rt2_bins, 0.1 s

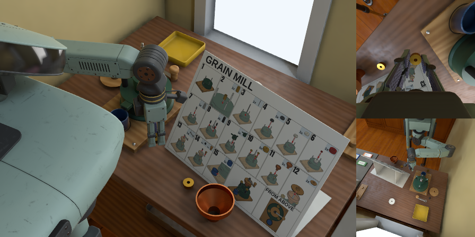R 528 -44 79, 0 0 -100, 78 63 0, 26. Base. Camera -171 -456 1004, 61 30 -73, 43 -90 -1

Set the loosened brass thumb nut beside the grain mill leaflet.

0 128 128 119 128 129 124 219 128 128 128
